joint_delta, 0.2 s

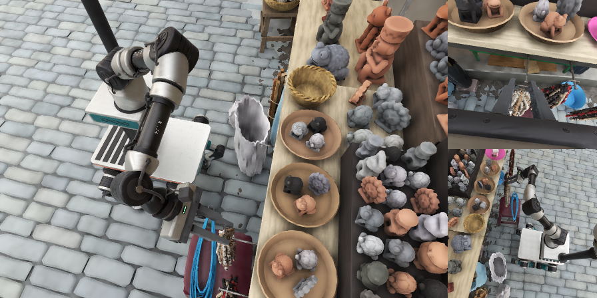R joints 13 55 -74 88 -81 -83 -100, 515 -452 973, 70 0 -71, 0 -100 0, 33. Torso joints 92. Camera 574 -600 1669, -15 48 -86, 97 24 -4

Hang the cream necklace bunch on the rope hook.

R426460465566479510500467
